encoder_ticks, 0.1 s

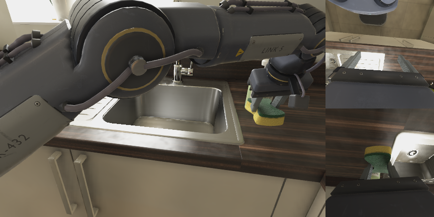R joints 51 43 0 32 12 70 -67, 510 -710 1000, 51 -2 -86, -14 98 -10, 42. L joints -51 5 -17 85 -15 101 32, 339 131 1191, 0 0 -100, 0 100 0, 110. Torso joints 479. Camera 2 -543 1232, 87 17 -46, 19 -98 0
2634,2543,2054,2408,2188,2845,1284,42,1469,2104,1854,3017,1873,3199,2414,110,479

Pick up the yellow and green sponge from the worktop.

2634,2545,2054,2405,2188,2847,1285,41,1469,2104,1854,3017,1873,3199,2414,110,479
